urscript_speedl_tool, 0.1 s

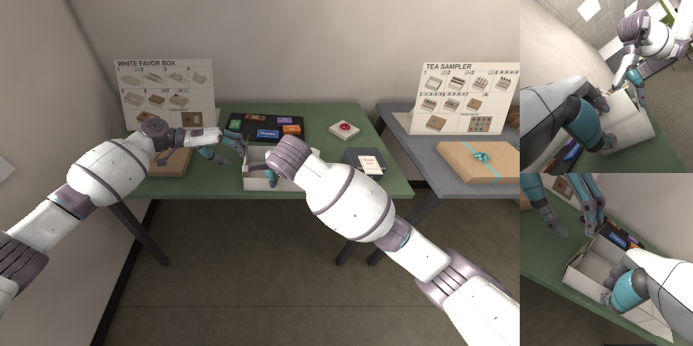R 44 554 478, -1 100 1, 1 -1 100, 0, tips 21 50 152, 29 65 154, 6 66 153. L -92 505 551, 64 76 7, -76 64 -8, 49, tips 21 -23 153, 30 -93 155, 6 -93 154. Base. Head 0 47. Camera 1384, 0 73 68, 100 0 0

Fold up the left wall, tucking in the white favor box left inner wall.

speedl(in_tool([0.000, 0.000, 0.000, 0.00, 0.00, 0.00]), a=5) # right
rq_move(255) # right
set_thumb([0.000, 0.000, 0.000]) # right
set_index([0.000, 0.000, 0.000]) # right
set_middle([0.000, 0.000, 0.000]) # right
speedl(in_tool([0.005, -0.041, 0.105, -0.11, 0.06, 0.07]), a=5) # left
rq_move(152) # left
set_thumb([0.000, -0.038, 0.000]) # left
set_index([0.000, 0.039, 0.000]) # left
set_middle([0.000, 0.033, 0.002]) # left
set_base([0.000, 0.000, 0.00])
set_head([0.00, 0.00])
